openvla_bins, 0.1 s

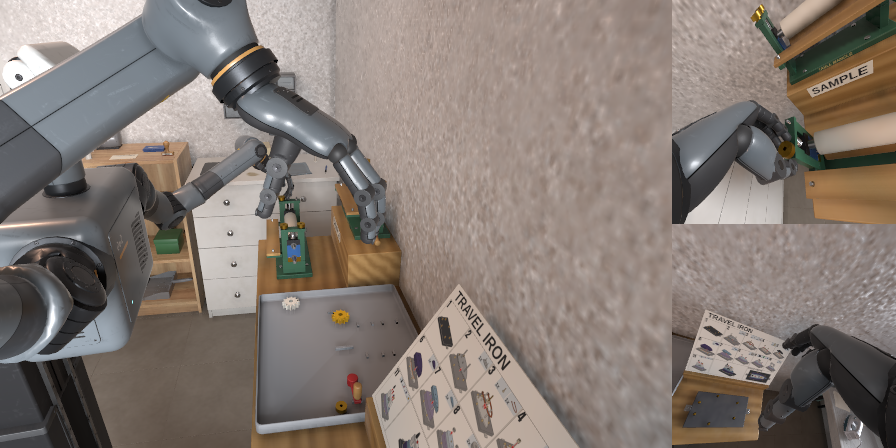R -20 -12 445, -1 90 44, 98 10 -18, 96, tips 17 -13 122, 29 106 123, 6 107 125, -18 107 121. L -201 -101 1521, -2 90 43, -86 21 -47, 29, tips 17 -24 123, 26 -69 125, 6 -69 124, -13 -40 65. Base. Camera 775, 1 -90 -44

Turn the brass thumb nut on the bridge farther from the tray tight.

128 128 128 128 128 128 255 128 128 128 128 128 128 128 128 128 128 128 128 128 128 128 128 89 109 78 128 128 128 128 128 128 128 128 128 128 128 128 128 128 128
